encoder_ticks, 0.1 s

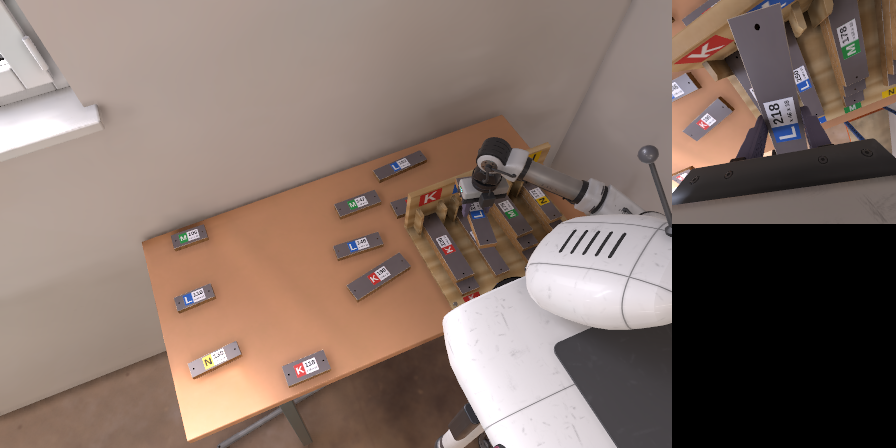R joints 87 97 -75 127 -76 98 55, 582 -144 203, 0 0 -100, -23 -97 0, 45. Torso joints 686. Base. Camera 11 432 1322, 51 -17 -84, -38 -93 -5
3037,3150,1195,3489,1188,3163,2674,45,686,0,0,2048

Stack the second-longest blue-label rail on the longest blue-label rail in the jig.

3107,3106,1165,3517,1138,3161,2531,35,686,0,0,2048
